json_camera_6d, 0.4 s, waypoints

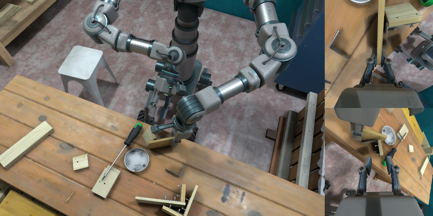R -17 22 852, -29 94 20, -80 -13 -58, 38. L 43 121 858, -19 53 82, -22 -84 50, 8. Base. Camera 1574, 2 -51 -86
{"right": {"position": [-0.017, 0.022, 0.852], "rotation": [0.521, 0.328, -0.788, -0.802, -0.129, -0.583], "gripper": 0.038}, "left": {"position": [0.043, 0.121, 0.858], "rotation": [-0.959, 0.086, -0.272, -0.216, -0.841, 0.497], "gripper": 0.008}, "base": [0.000, 0.000, 0.000]}

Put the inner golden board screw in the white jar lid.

{"right": {"position": [-0.017, 0.022, 0.852], "rotation": [0.522, 0.327, -0.787, -0.800, -0.130, -0.585], "gripper": 0.038}, "left": {"position": [0.054, 0.121, 0.858], "rotation": [-0.959, 0.086, -0.271, -0.216, -0.840, 0.497], "gripper": 0.000}, "base": [0.000, 0.000, 0.000]}
